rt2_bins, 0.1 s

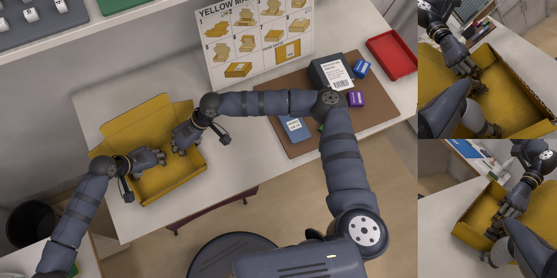R 519 -47 892, 0 -7 -100, -3 100 -7, 30, tips 15 27 124, 21 71 126, 4 72 126, -12 70 122, -28 67 109. L 520 102 876, 1 0 -100, -7 100 0, 81, tips 15 1 125, 21 -94 126, 4 -97 125, -13 -97 122, -28 -97 106. Base. Camera 173 81 1945, 31 -18 -94, -49 -87 0

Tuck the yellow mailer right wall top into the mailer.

0 128 128 128 128 128 128 212 128 135 126 128 124 127 128 126 127 128 128 128 128 128 128 128 128 140 128 128 128 40 128 128 128 128 128 128 128 128 128 128 128 128 128 128 128 128 128 128
